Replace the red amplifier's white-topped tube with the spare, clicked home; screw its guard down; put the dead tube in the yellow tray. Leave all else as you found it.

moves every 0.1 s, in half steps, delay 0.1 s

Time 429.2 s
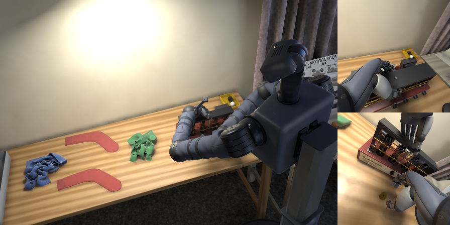C541 R532845567500600500492500600042t515518624i523576626m506575625r490540566l479539559e596768584 L525821604561579512524496403049t516485624i521420625m505422625r488426622l473422609e485774496

L496500498504498502500
L496500498503498501500
L497500499499500498500
L497500499499502498500
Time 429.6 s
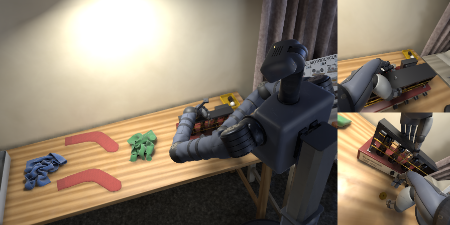C541 R532845567500600500492500600042t515518624i523576626m506575625r490540566l479539559e596768584 L525822604560579514525498403049t516485624i521420625m505422625r488426622l473422609e485774495

L500500500501502497500
L501500502
hold
hold
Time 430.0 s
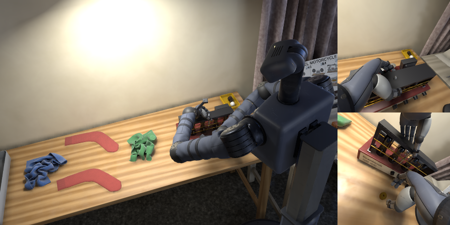C541 R532845567500600500492500600042t515518624i523576626m506575625r490540566l479539559e596768584 L525822604562578513524498403049t516485624i521420625m504422625r488426622l473422609e486775495

L502498499
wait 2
R500526500t500502500i500497500m500498500 L500500500t500478496i499512499m501507498
R502552499t500504499m500497499 L500502500t500492499i500504500m500502499l500501500
R502556499t500502500m500498500 Lt500501500i500499500m500499500r500499500l500499500
